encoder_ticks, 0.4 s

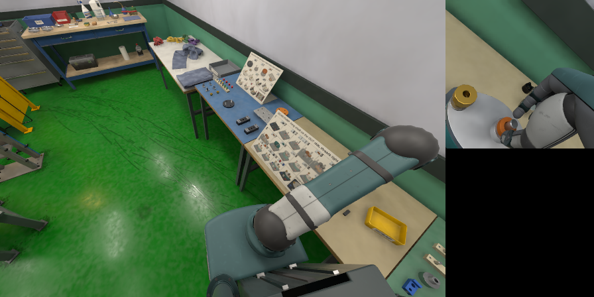R joints 75 48 92 3 2, 240 -625 106, 2 0 -100, 22 -97 0, 11, tips 15 29 125, 15 66 126, 7 44 74. Torso joints 694. Base. Camera 13 158 818, 59 -12 -80, -20 -98 0
2906,2590,3092,2087,2072,11,15,29,125,15,66,126,7,44,74,694,0,0,2048

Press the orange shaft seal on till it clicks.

2906,2590,3092,2087,2071,3,15,32,125,15,61,126,6,44,74,694,0,0,2048
